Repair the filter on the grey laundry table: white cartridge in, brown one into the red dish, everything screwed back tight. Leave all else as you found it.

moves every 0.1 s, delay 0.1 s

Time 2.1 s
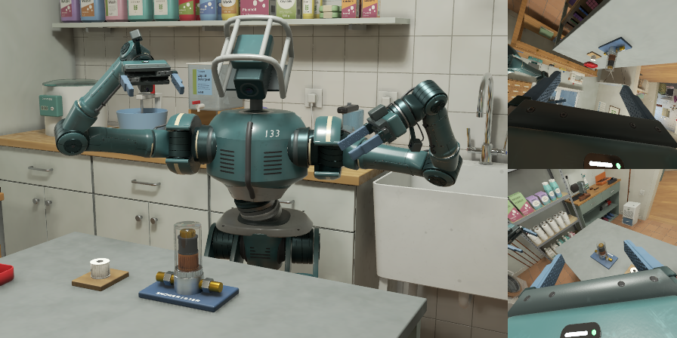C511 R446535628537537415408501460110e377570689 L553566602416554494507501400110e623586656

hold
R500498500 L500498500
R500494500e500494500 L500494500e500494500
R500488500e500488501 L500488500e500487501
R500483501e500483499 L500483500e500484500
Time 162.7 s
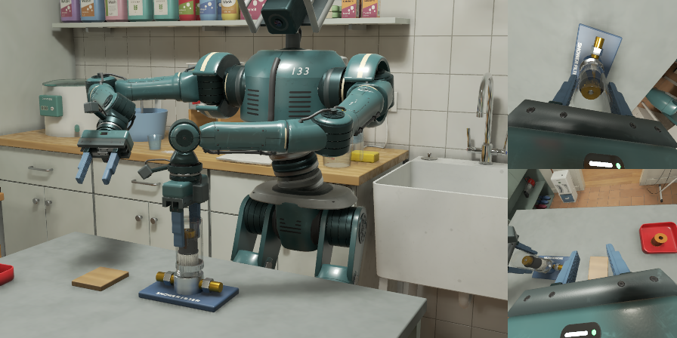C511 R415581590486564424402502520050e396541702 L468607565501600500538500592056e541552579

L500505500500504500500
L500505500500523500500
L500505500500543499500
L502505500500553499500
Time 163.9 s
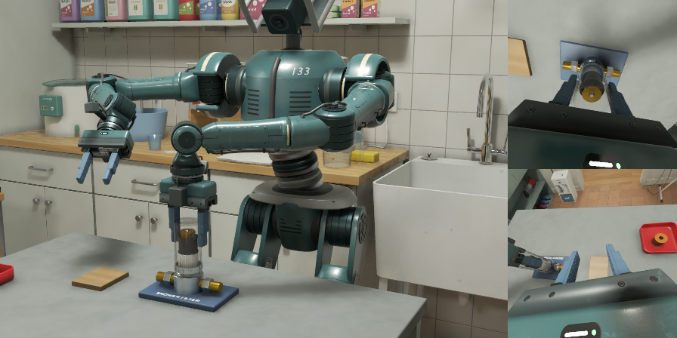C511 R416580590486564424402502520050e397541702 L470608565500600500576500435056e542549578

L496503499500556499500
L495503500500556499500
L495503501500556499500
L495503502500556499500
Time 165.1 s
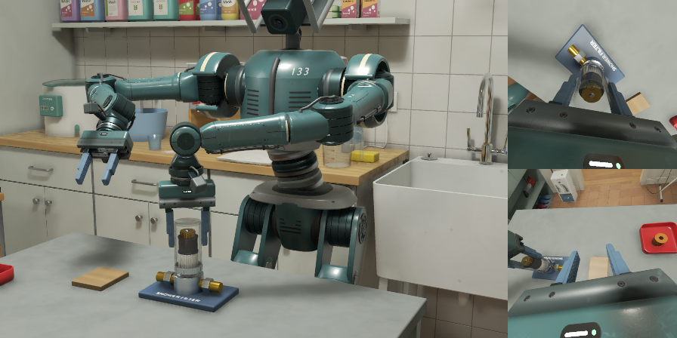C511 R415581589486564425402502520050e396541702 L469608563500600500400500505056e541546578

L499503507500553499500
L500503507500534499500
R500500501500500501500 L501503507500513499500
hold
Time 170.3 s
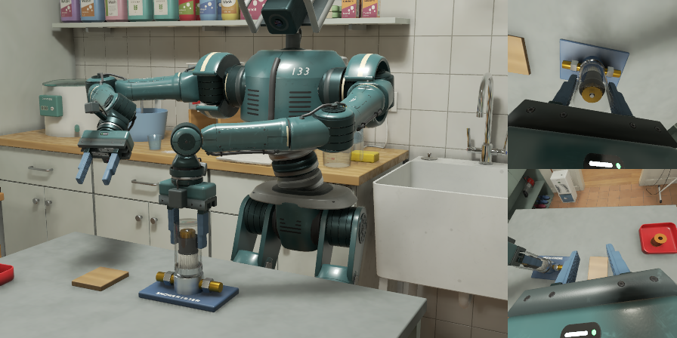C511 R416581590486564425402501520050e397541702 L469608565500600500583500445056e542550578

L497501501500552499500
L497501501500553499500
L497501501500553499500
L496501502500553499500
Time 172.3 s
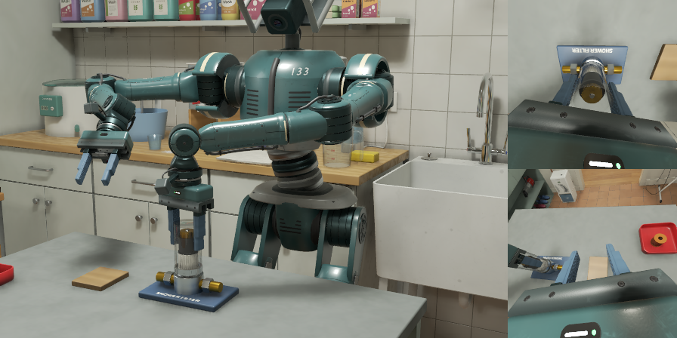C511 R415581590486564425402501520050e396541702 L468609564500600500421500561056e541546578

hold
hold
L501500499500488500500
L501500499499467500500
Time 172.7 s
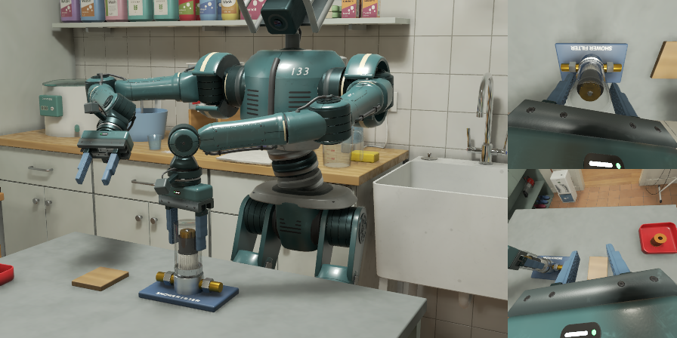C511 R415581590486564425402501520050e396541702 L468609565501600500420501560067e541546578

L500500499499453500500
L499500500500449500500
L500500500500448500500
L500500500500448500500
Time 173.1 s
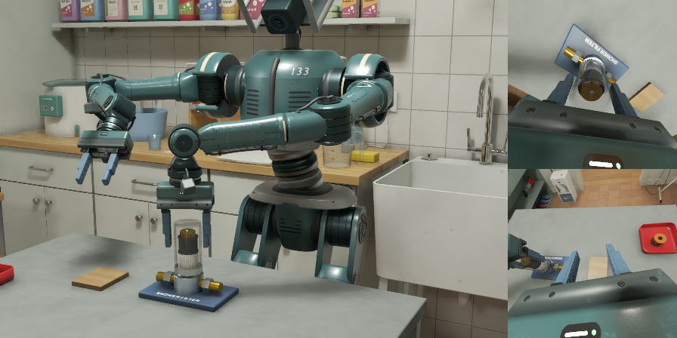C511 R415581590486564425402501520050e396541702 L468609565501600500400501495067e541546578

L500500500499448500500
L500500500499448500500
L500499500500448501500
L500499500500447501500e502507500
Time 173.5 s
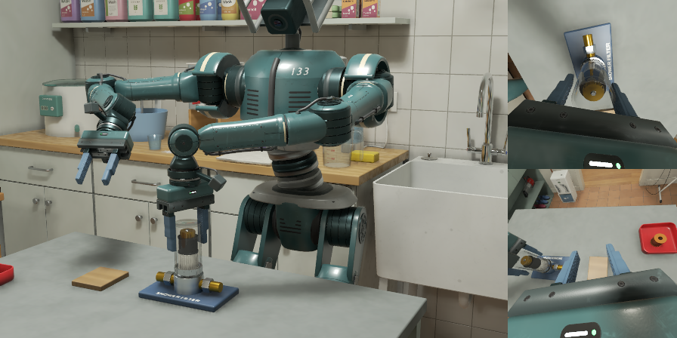C511 R415581590486564425402501520050e396541702 L468609565501600500440501420067e541547578

L500500500499447500500
L500501500500448500500
L500500500500448500500
L500500500500448500500
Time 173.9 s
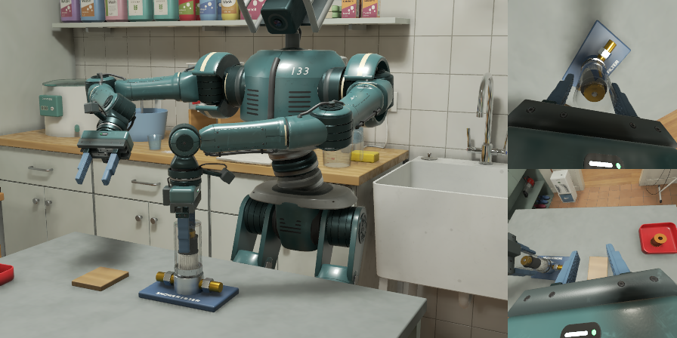C511 R415581590486564425402501520050e396541702 L469609565501600500515500401067e541549578

L500500500499448500500
L500500500499448500500
L500500500500448500500
L500500500500448500500
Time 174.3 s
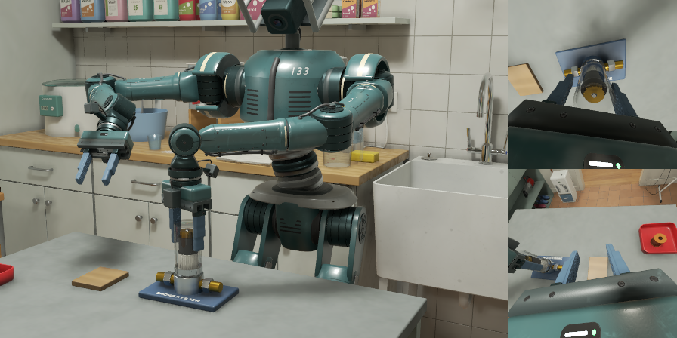C511 R415581590486564425402501520050e396541702 L468609565501600500574499433067e541550578

L500500500500448500500
L500500500500448500500
L500500500500448500500
L500500500500448500500
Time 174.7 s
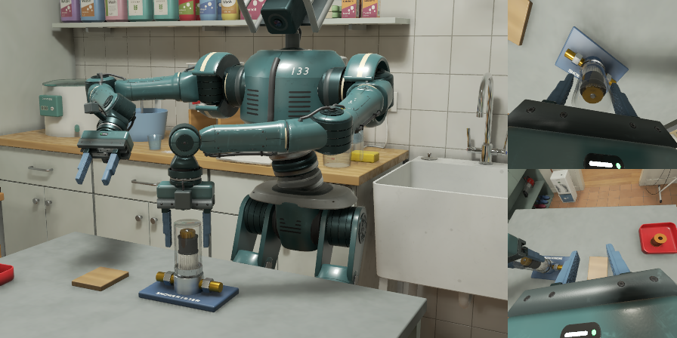C511 R415581590486564425402501520050e396541702 L469609565501600500599499514067e541551579

L500500500500448500500
L500500500499448500500
L500500500500459500500
L500500501500480500500
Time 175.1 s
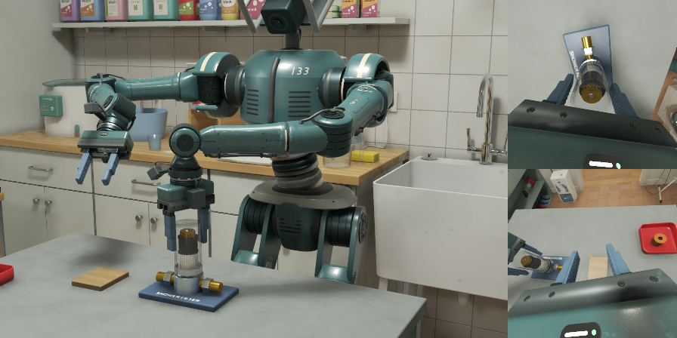C511 R415581590486564425402501520050e396541702 L469609565501600500569500572067e541553579

L500500500
hold
L500500500500500500460
L500500500500500500460
L500500500500500500460
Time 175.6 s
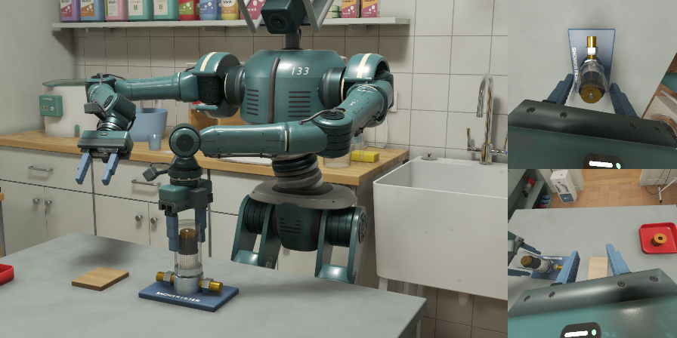C511 R415581590486564425402501520050e396541702 L469609565501600500561499579067e541553579

L500500500500500500460
L500500501500500500490
L500500501500501500490
L500500501500512500490
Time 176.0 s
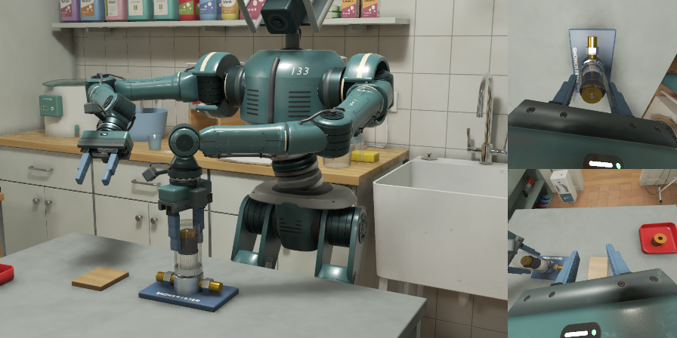C511 R415581590486564425402501520050e396541702 L468609565501600500561500579056e541553579

L500500501500533500500
L500500501500547500500
L500500501501551500500
L500500500501552499500
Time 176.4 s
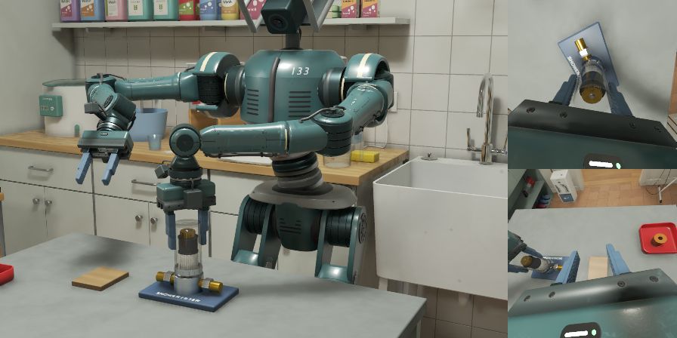C511 R415581590486564425402501520050e396541702 L469609565501600500592500539056e541552579

L499500500500553499500
L499500500500553499500
L499500500500552499500
L498500500500552499500
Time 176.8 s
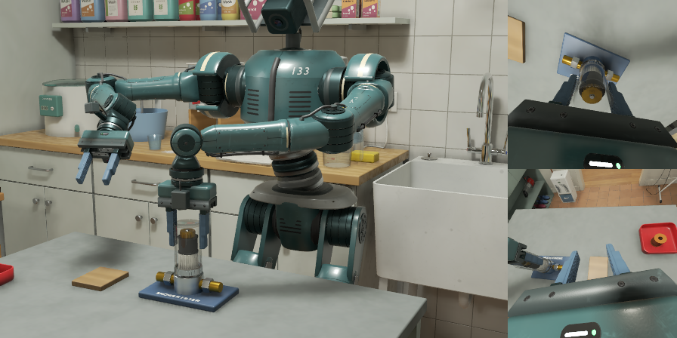C511 R416581590486564425402501520050e397541702 L469609565500600500593500462056e542551578

L498500500500553499500
L497500501500553499500
L497501501500552499500
L497501501500552499500
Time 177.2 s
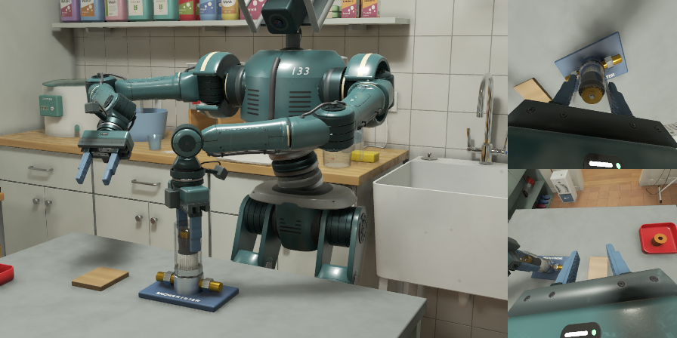C511 R416581590485564425402501520050e397541702 L469609564500600500539500408056e542549578

L497501502500553499500
L496501502500553499500
L496501503500553499500
L496501503500553499500
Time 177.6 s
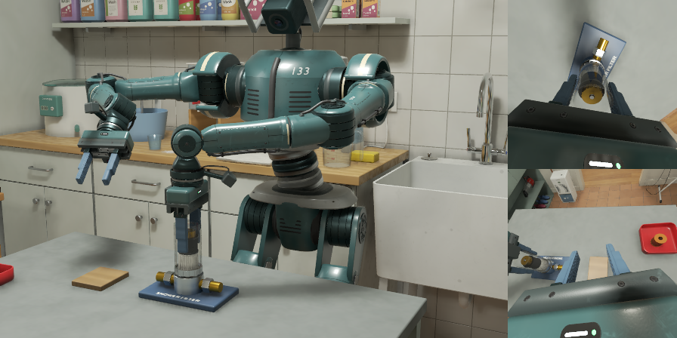C511 R416581590485564425402501520050e396541702 L469609564500600500454500411056e542548578

L497501504500553499500
L497501504500552499500
L497501505500552499500
L498501505500553499500
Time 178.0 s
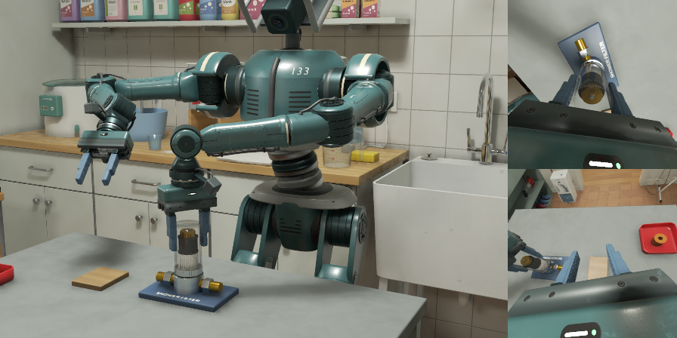C511 R415581590486564425402501520050e396541702 L469609564500600500405500470056e542547578

L498501505500553499500
L498501505500553499500
L499501505500553499500
L499501505500541499500
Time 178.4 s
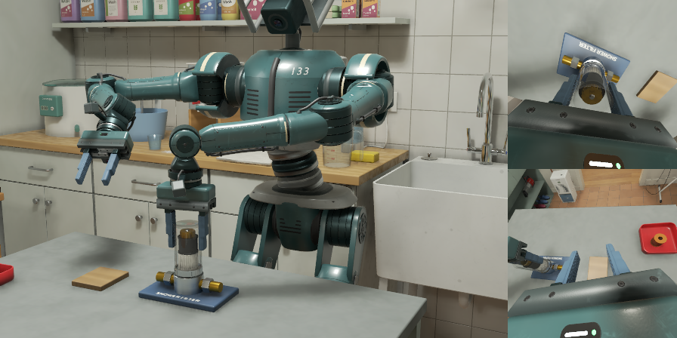C511 R415581590486564425402501520050e396541702 L469609564500600500407500537056e541546578

L500501505500520499500
hold
hold
L500501505500500499511
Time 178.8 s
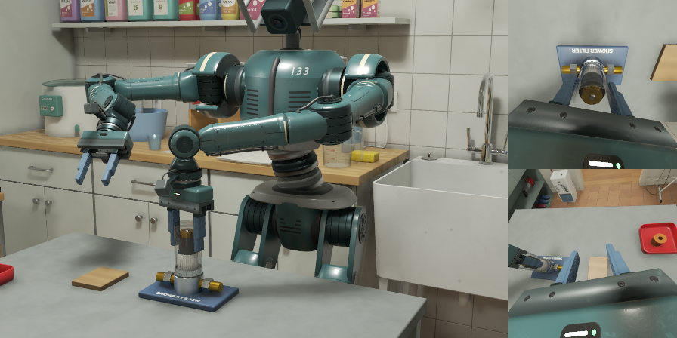C511 R415581590486564425402501520050e396541702 L468609564500600500421500561056e541546578

hold
L501500501499500500500
hold
L500500499500496500500
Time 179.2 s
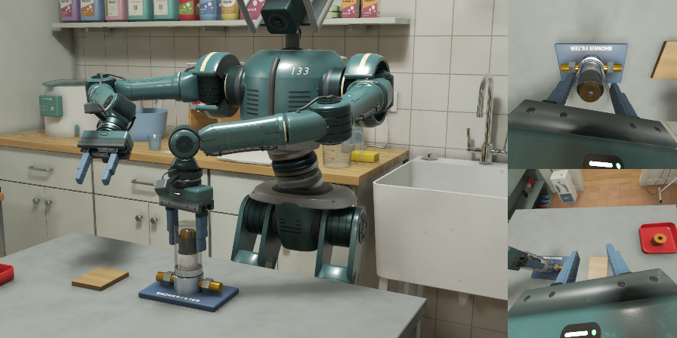C511 R415581590486564425402501520050e396541702 L469610565501600500421501562067e541546578

L499499500500478500500
L500500500500459500500
L500500500500450500500
L500500500500448500500
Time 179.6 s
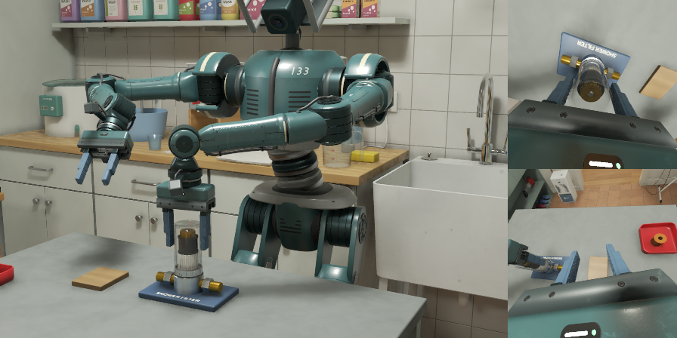C511 R415581590486564425402501520050e396541702 L468610565501600500401501515067e541546578

L500500500500447500500
L500500500500447500500
L500500499499448500500
L500500500499448500500
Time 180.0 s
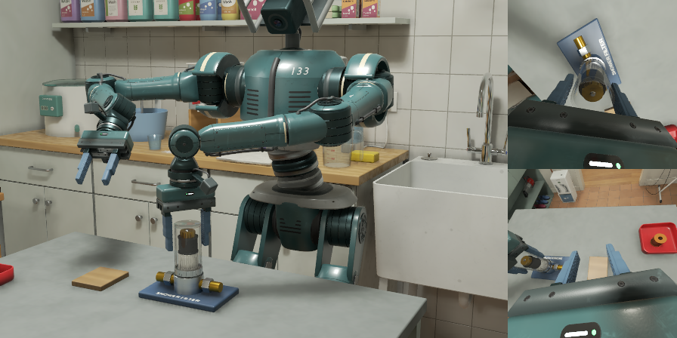C511 R415581590486564425402501520050e396541702 L468610565501600500420501440067e541547578

L500500500500448500500
L500500500500448500500e501507501
L500500500500448500500
L500500501500448500500
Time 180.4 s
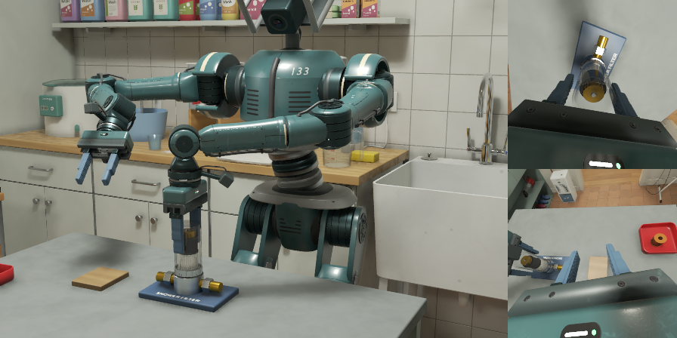C511 R415581590486564425402501520050e396541702 L468610565501600500476501403067e541548578

L500500500499448500500
L500500500499448500500
L500500500500448500500
L500500500500448500500
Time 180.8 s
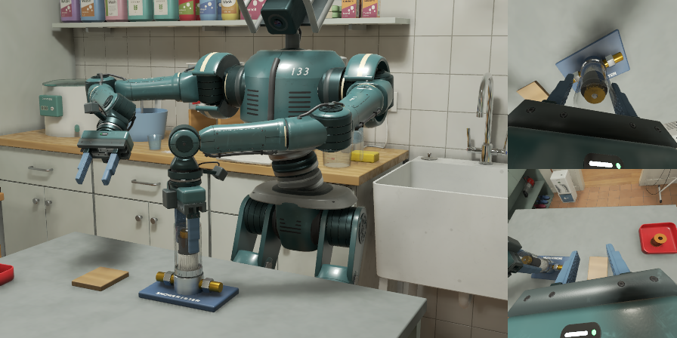C511 R415581590486564425402501520050e396541702 L468609565501600500551500414067e541550578

L500500500500448500500
L500500500499448500500
L500500500499447500500
L500500500500447500500
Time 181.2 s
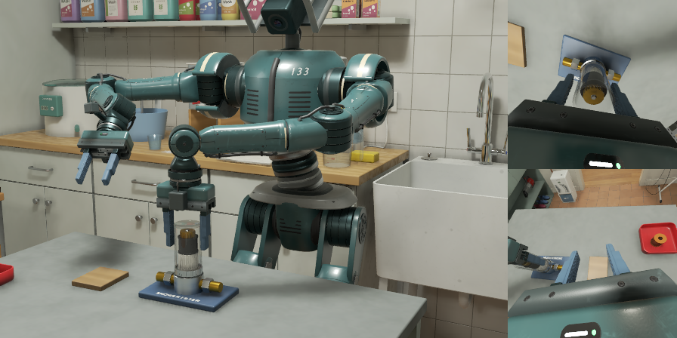C511 R415581590486564425402501520050e396541702 L468610565501600500597499475067e541551579

L500500500500448500500
L500500500500448500500
L500500500500448500500
L500500500500452500500
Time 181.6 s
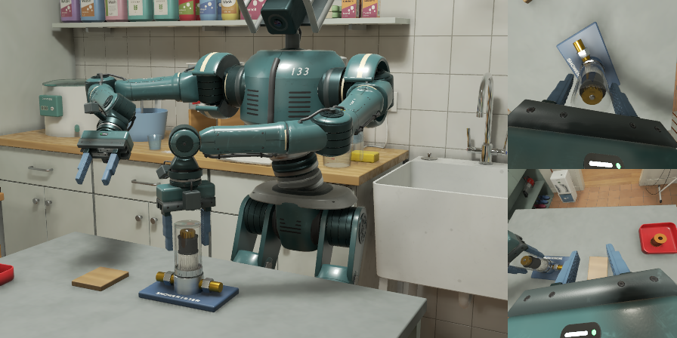C511 R415581590486564425402501520050e396541702 L468609565501600500586499551067e541552579

L500500500500470500500
L500500500500489500500
hold
L500500500500500500460
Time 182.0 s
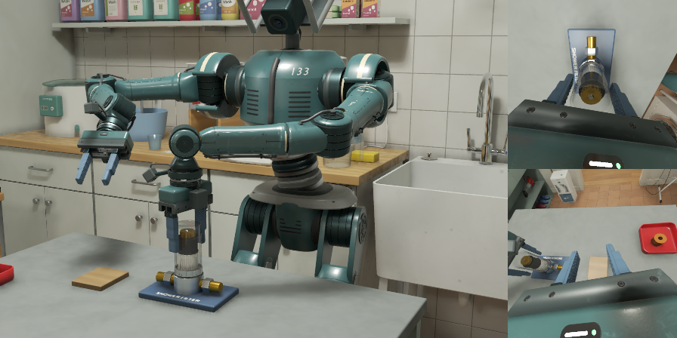C511 R415581590486564425402501520050e396541702 L468610565501600500561499579067e541553579

L500500500500500500460
L500500500500500500460
L500500500500501500460
L501500501500501500490
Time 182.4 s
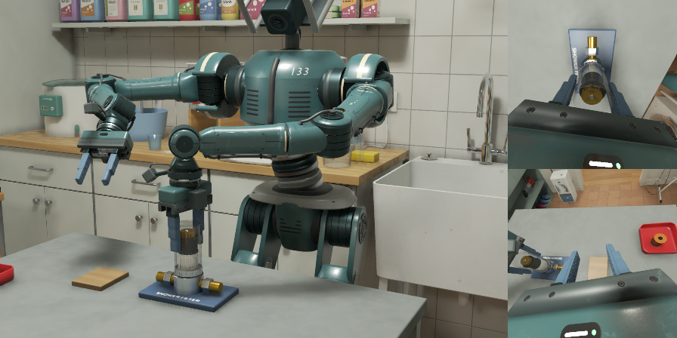C511 R415581590486564425402501520050e396541702 L468610565501600500561500579056e541553579

L500500501500500500490
L500500501500503500490
L501500501500521500500
L501500501500541500500
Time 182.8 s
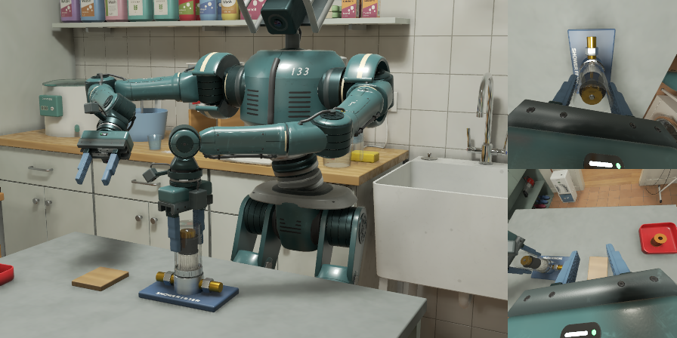C511 R415581590486564425402501520050e396541702 L468610565501600500571499570056e541553579

L500500501500550500500
L500500500500551500500
L500500500500551500500
L499500500500551500500
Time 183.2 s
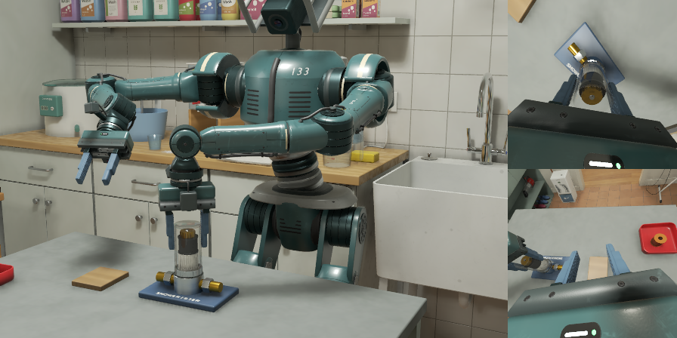C511 R415581590486564425402501520050e397541702 L469610565501600500600499503056e542551579

L499500500500551500500
L498500500500551500500
L498501500500551499500
L498501500500551499500
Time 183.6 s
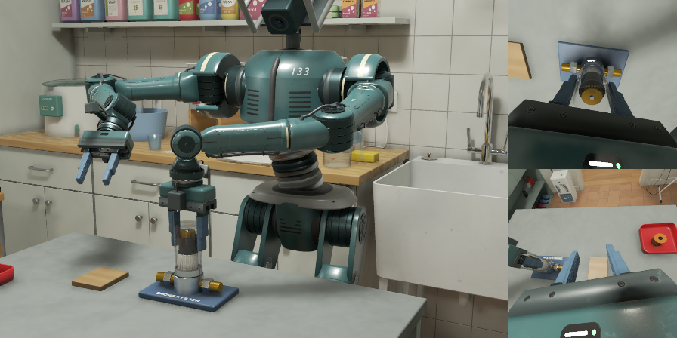C511 R416581590486564425402501520050e397541702 L469610565500600500574500433056e542550578

L497501501500551499500
L497501501500551499500
L497501501500551499500
L496501502500551499500
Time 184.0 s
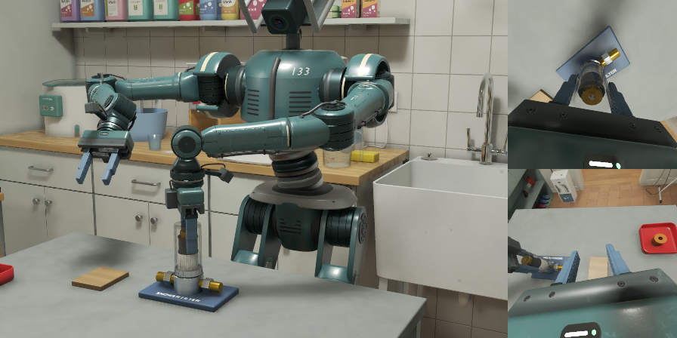C511 R416581590485564425402501520050e397541702 L469610564500600500517500401056e542549578

L496501502500551499500
L496501503500552499500
L496501503500552499500
L497501504500551499500
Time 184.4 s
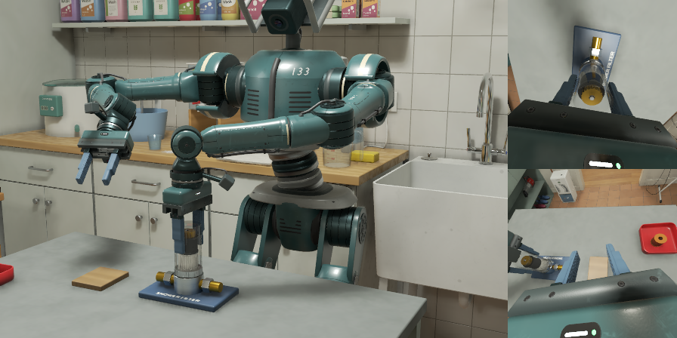C511 R416581590485564425402501520050e396541702 L469610564500600500444500417056e542548578

L497501504500551499500
L497501505500552499500
L497501505500552499500
L498501505500550499500
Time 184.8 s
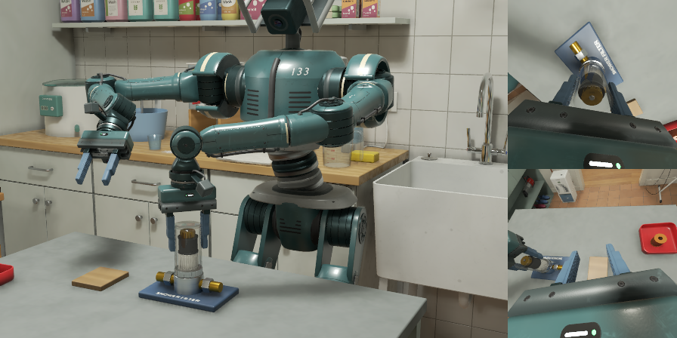C511 R415581590486564425402501520050e396541702 L469610563500600500402500479056e542547578

L499501505500544499500
L499501505500538499500
L499501505500534499500
L500501505500531499500
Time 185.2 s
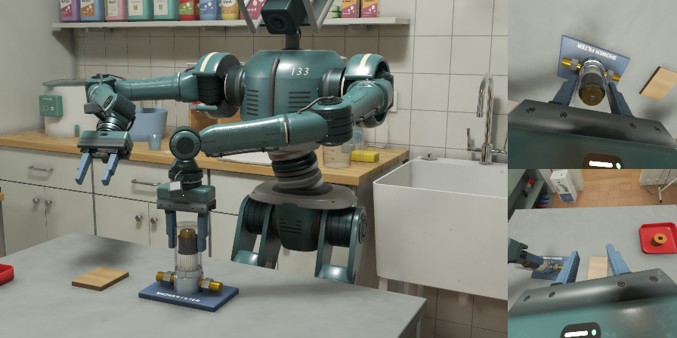C511 R415581590486564425402501520050e396541702 L468610564500600500408500540056e541547578

L500501505500520499500
L500501505500509499500
hold
hold
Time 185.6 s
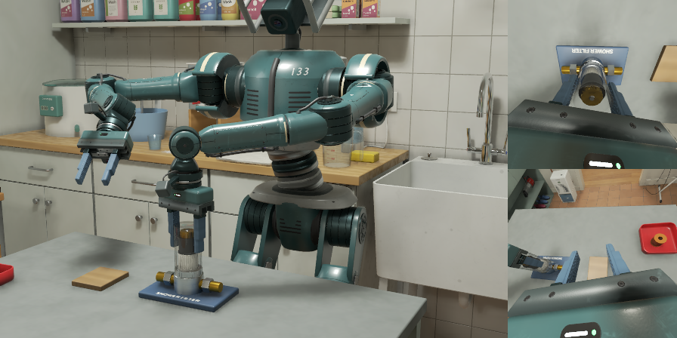C511 R415581590486564425402501520050e396541702 L468610564500600500420500560056e541546578

L501501505500524499500
L501501505500543499500
L500501503500534500500
L498501502500515500500
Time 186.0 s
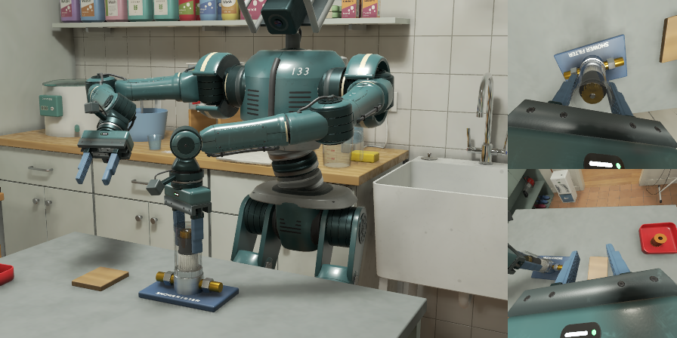C511 R416581590486564425402501520050e397541702 L469610564501600500447500585056e541546578

hold
hold
L498501502500505499524
hold
hold
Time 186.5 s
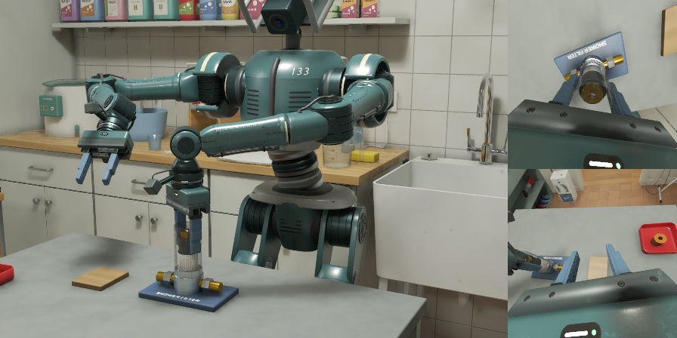C511 R415581590486564425402501520050e396541702 L469610565501600500449500586059e541546578

hold
hold
hold
L500496500
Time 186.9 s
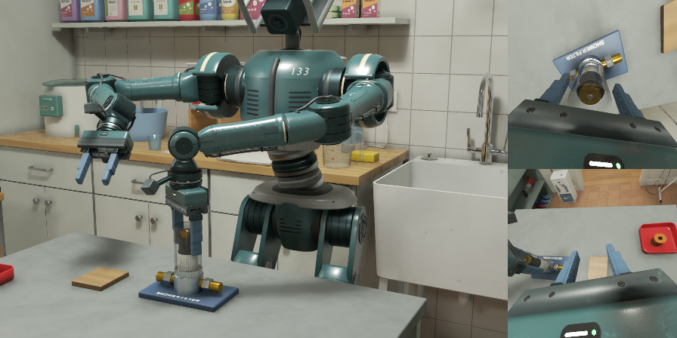C511 R415581590486564425402501520050e396541702 L468610565501600500451500587080e541546578

L500490500
L500479500
L500467500
L501460499498498503500
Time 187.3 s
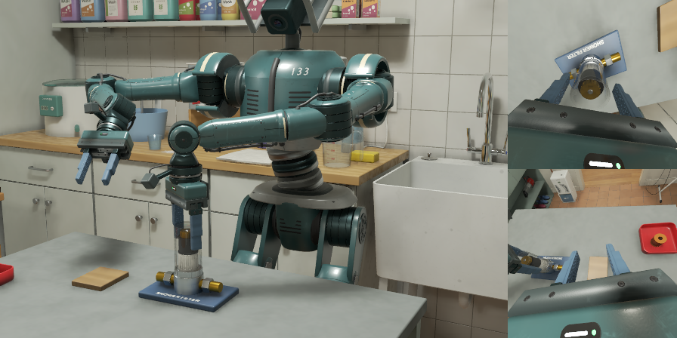C511 R415581590486564425402501520050e396541702 L468604565501600500452500587080e541542577

L504460497495493507500
L509467493494490511500
L514478490494489513500
L514488490495489513500
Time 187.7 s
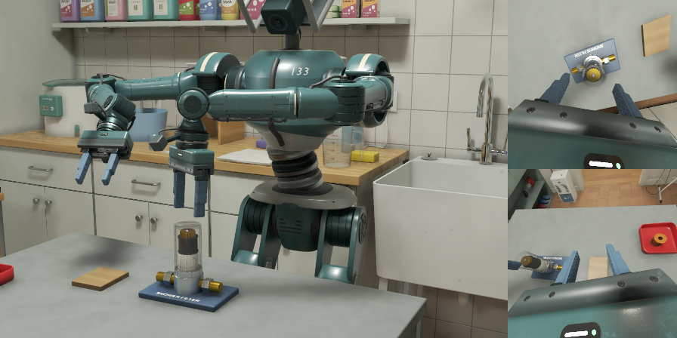C511 R415581590486564425402501520050e396541702 L471588563489599492442500582080e553535572

L510494493496490514500
L511497493497490515500
L518497490497490515500
L523497487497490514500
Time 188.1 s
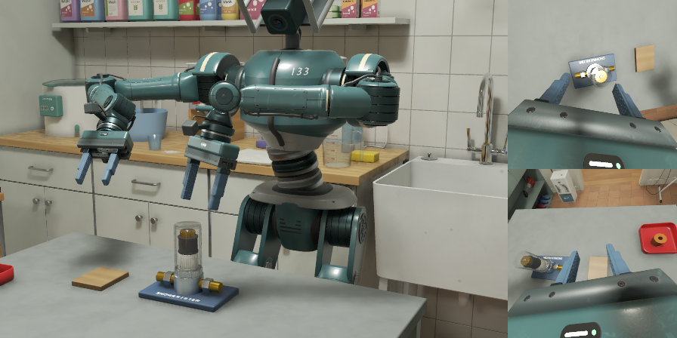C511 R415581590486564425402501520050e396541702 L476585560473595483432493573080e565536570

L524496487497490515500
L524496487497490515500
L525497486497490514500
L525497486497490514500
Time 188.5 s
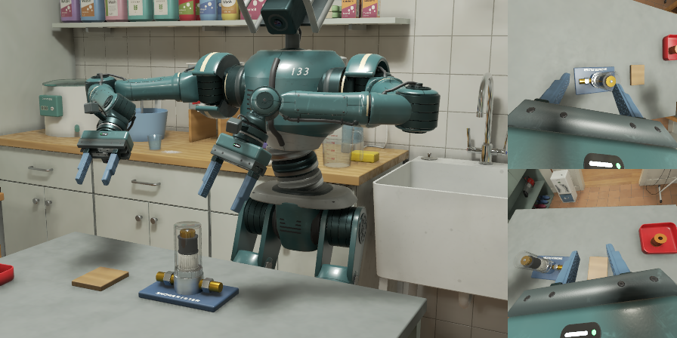C511 R415581590486564425402501520050e396541702 L487583553454584471424479561080e590541570

L524496486496490515500
L524496487496491514500
L522496488497492513500
L518497490498493511500
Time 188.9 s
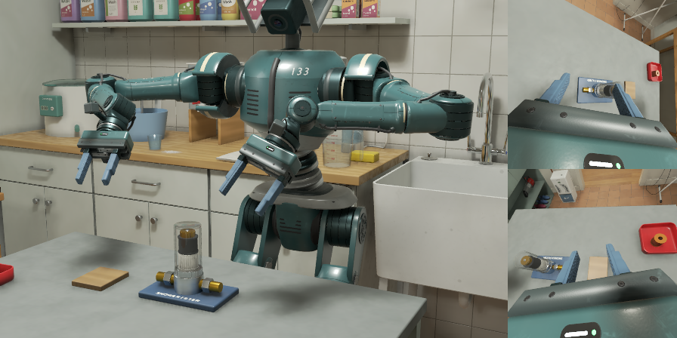C511 R415581590486564425402501520050e396541702 L498582548443571459421466552080e606545576

L512498493499495507500
L506499496499497504500
hold
L501500500
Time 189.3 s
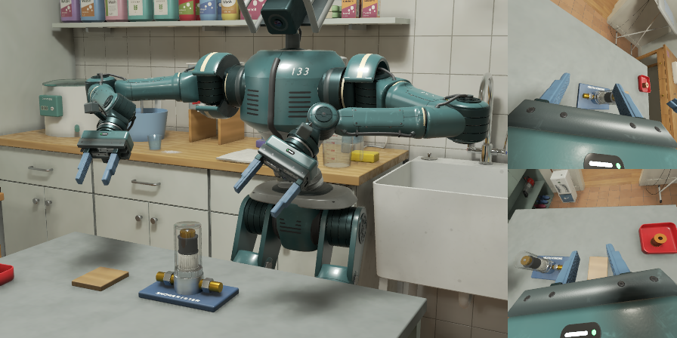C511 R415581590486564425402501520050e396541702 L503581545439564454422459547080e611546578

hold
hold
hold
hold
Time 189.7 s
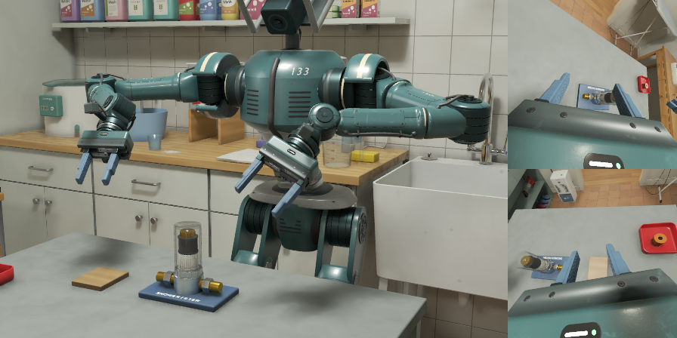C511 R415581590486564425402501520050e396541702 L503581545439564454422459547080e611546578

hold
hold
hold
hold
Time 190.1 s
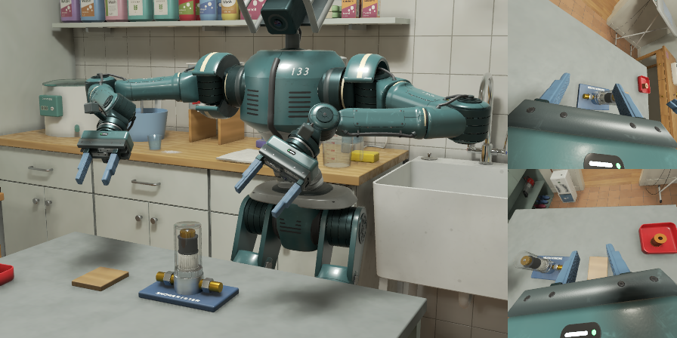C511 R415581590486564425402501520050e396541702 L503581545439564454422459547080e611546578

done
